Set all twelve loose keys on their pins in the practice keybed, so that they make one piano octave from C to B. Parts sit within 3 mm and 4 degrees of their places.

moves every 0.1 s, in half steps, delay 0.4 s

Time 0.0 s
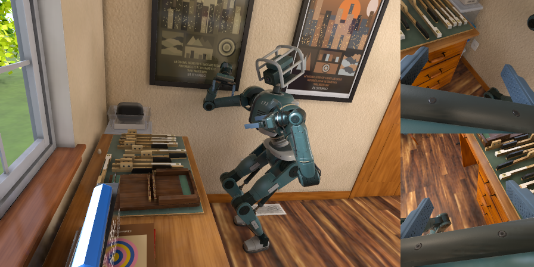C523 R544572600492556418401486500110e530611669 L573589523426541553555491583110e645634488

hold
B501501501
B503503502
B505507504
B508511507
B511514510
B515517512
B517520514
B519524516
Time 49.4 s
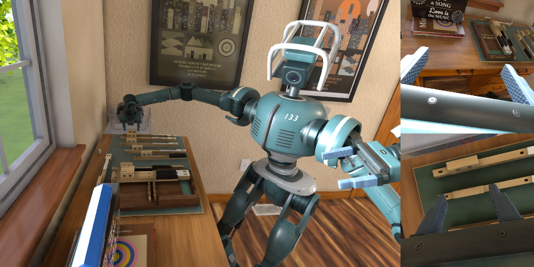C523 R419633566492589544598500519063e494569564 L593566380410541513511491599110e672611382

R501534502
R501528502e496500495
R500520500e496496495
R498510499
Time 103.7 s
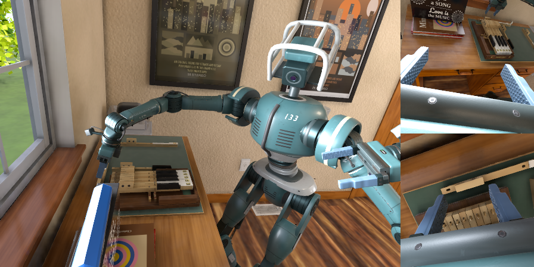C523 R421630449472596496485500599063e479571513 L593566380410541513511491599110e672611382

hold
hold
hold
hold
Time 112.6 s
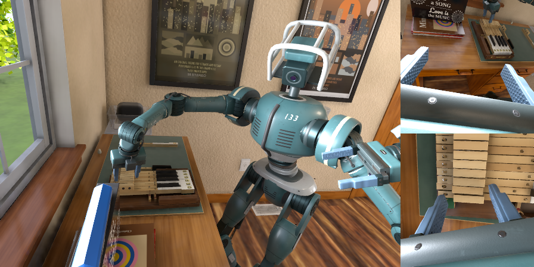C523 R448625439483595525585501553063e482567496 L593566380410541513511491599110e672611382

R487500545501418502500
R487500543501418502500
R487500543501420504500
R487500543499420504500
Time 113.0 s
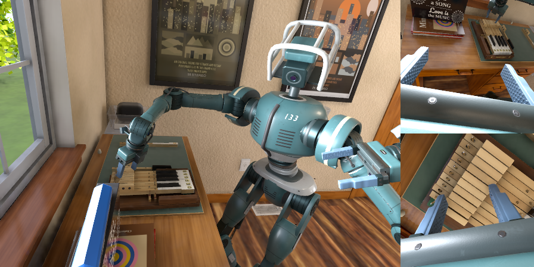C523 R446625448470595513543501590063e479566513 L593566380410541513511491599110e672611382

R487502543499418502500e521498583 Le500500500
R487500543499418502500
R487500543497418503500
R487500545497418503500
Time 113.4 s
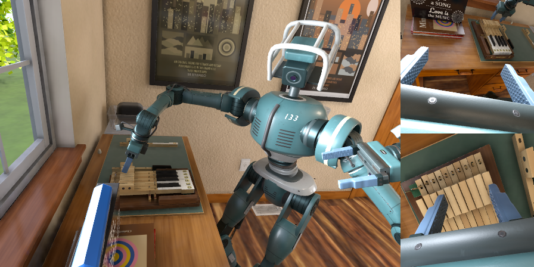C523 R443625457465594495487500599063e480566532 L593566380410541513511491599110e672611382

R485500545497418503500
R485500544497418503500
R486502541496418501500
R486508541496422501500
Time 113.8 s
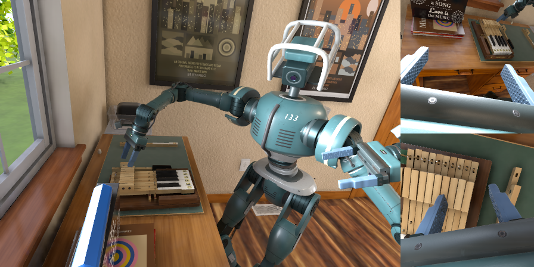C523 R440625466472593475434500575063e485567549 L593566380410541513511491599110e672611382

R487516537496428501500
R491528529498442501500
R496536522498458501500
R497532513500476500500
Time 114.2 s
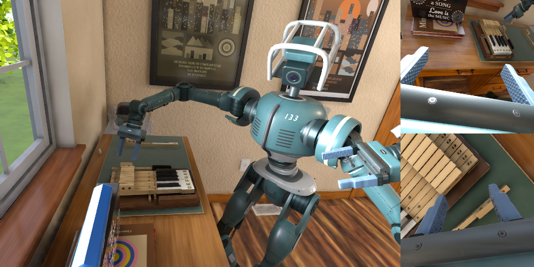C523 R437625475489592461404500527063e488568556 L593566380410541513511491599110e672611382

R498522507500488500500
hold
hold
R500500500
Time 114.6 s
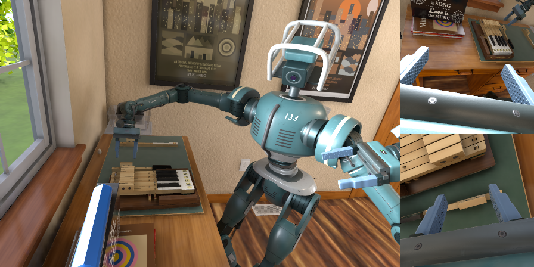C523 R435630481506591458401500486063e488571554 L593566380410541513511491599110e672611382

hold
R500502500
R500508500
R500516500
R500526500
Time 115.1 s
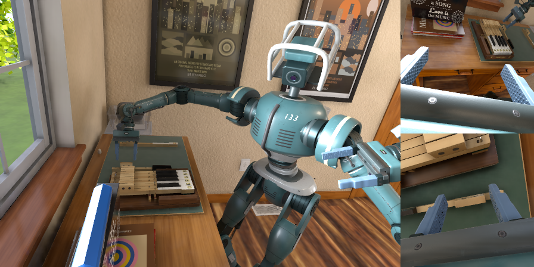C523 R435633482509591458402500480063e487571553 L593566380410541513511491599110e672611382

R500532500
R500532500501500502500e499502496
R502528501e499502498
R502518499e499502498
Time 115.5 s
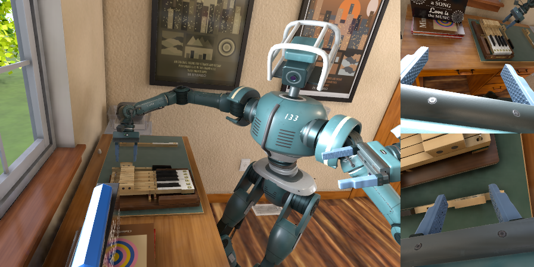C523 R435635482509591459402500480063e487572553 L593566380410541513511491599110e672611382

R500512500e499502498
hold
hold
hold
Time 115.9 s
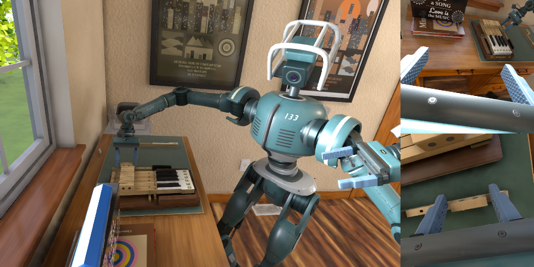C523 R435642482508591459402500480063e487573552 L593566380410541513511491599110e672611383

R500500500500500500477
hold
hold
hold
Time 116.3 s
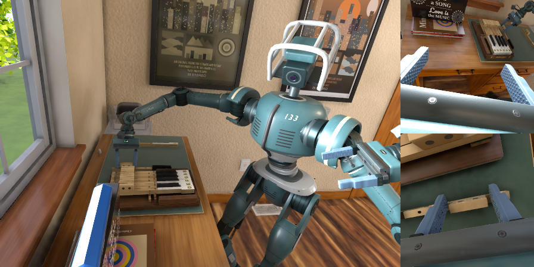C523 R435642482508591459402500480063e486573552 L593566380410541513511491599110e672611382

hold
hold
hold
hold
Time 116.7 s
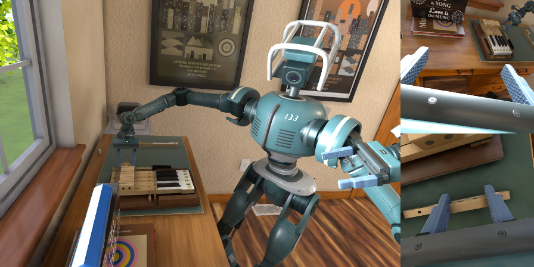C523 R435642482508591459402499480051e486573552 L593566380410541513511491599110e672611382

R500490500
R500474500
R501448498
R502428493
R505416480
R509418464
R517432439499498498500
R522450421
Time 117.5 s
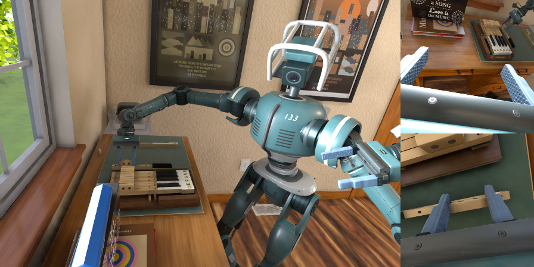C523 R435637482508591459402499480051e487572553 L593566380410541513511491599110e672611382

R527474408500498500500
R529490401e478492442
R530498396498498501500e478494435
R528500397498498501500e485496430
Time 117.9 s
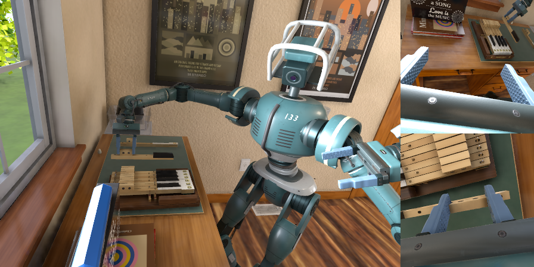C523 R437621475508591459402500480051e486568551 L593566380410541513511491599110e672611382

R528502399e487498429
R527502403500498500500
R524506415
R520512430
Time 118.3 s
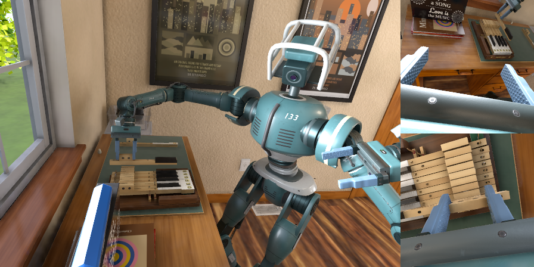C523 R443617455508591458402499479051e482566539 L593566380410541513511491599110e672611383

R514514453
R509510473498498501500
R503506489
hold
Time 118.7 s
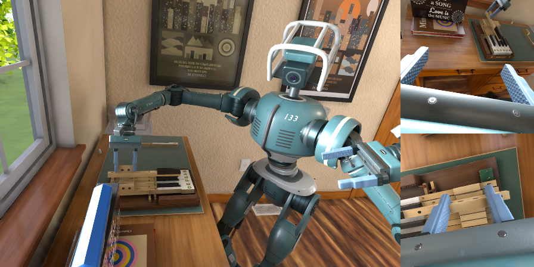C523 R449618435509591459403499477051e479566524 L593566380410541513511491599110e672611382

hold
hold
R501504502
R501510502
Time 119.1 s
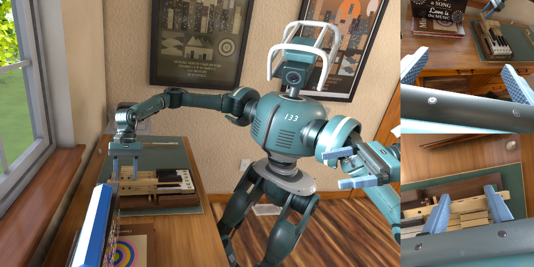C523 R451620428509590458403499477051e479568518 L593566380410541513511491599110e672611382

R501516504502500499500
R501520502
R501518502
R501514502
hold
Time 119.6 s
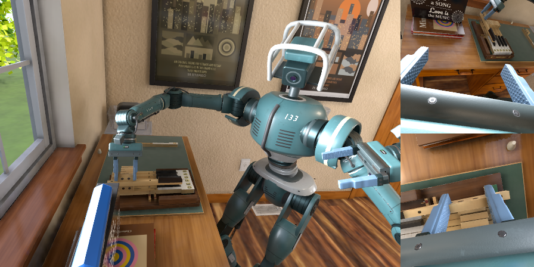C523 R451621428509590458403499477051e479568519 L593566380410541513511491599110e672611382

R500502500
hold
hold
R500502500
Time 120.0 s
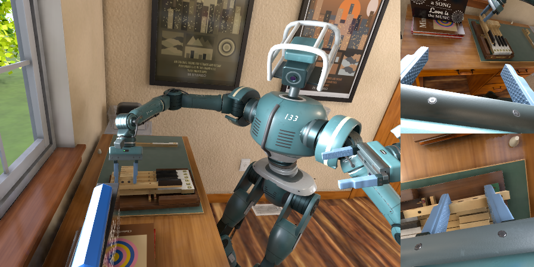C523 R451625428509591459403499477051e479569519 L593566380410541513511491599110e672611382

R500506500499502498500
R502510499
R502514499
R500520500
R500526500
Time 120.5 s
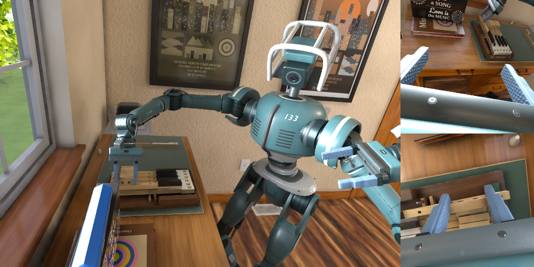C523 R451626428509591459403499477051e479570518 L593566380410541513511491599110e672611382

R500528500
R500526500
R500518500
R500512500
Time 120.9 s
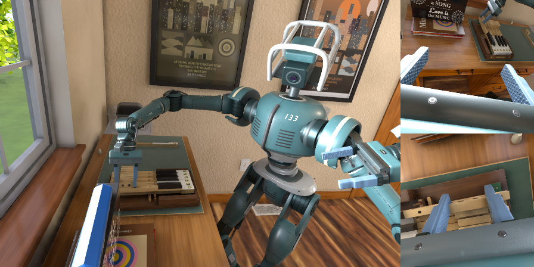C523 R451629428510590458403500477051e479571518 L593566380410541513511491599110e672611382

hold
hold
hold
R500502500500500500512
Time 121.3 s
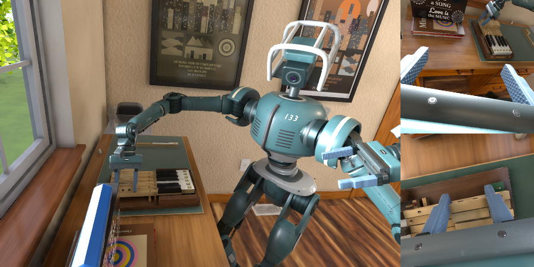C523 R451634428510590458403500477051e479573518 L593566380410541513511491599110e672611382

hold
hold
hold
hold
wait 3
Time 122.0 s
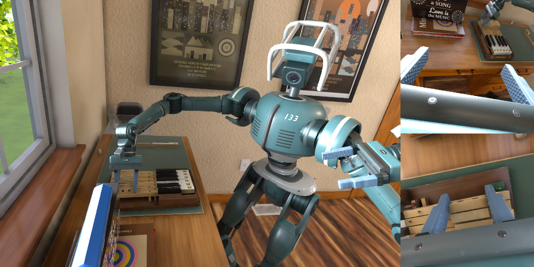C523 R451634428509590458403500477057e479574518 L593566380410541513511491599110e672611382

R500486500
R498474501
R496458509
R496456522
R489464544
R485484566
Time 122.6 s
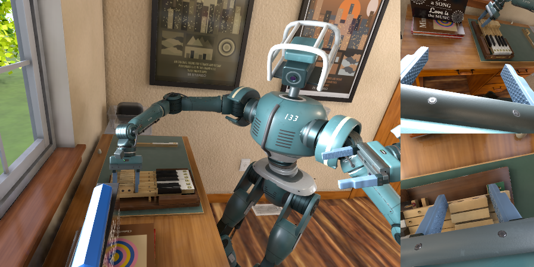C523 R451634428510590458403500477063e479573518 L593566380410541513511491599110e672611382

R481496588e508490575
R478500601
R474498609499502498500
R474500611
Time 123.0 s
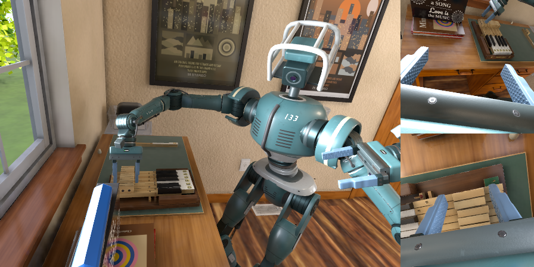C523 R450626433509590458403500477063e479570523 L593566380410541513511491599110e672611382

R474502611
R476500608
R476500608500500500500
R474500611
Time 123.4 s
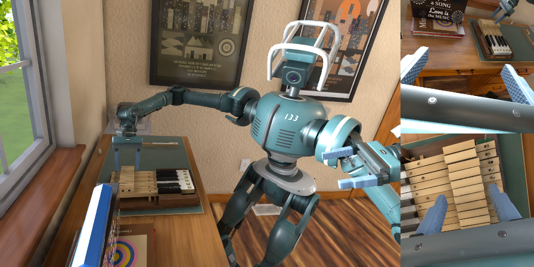C523 R445625453509590458402500478063e482569539 L593566380410541513511491599110e672611382

R474502611500502500500
R474500611
R474500611
R474500611
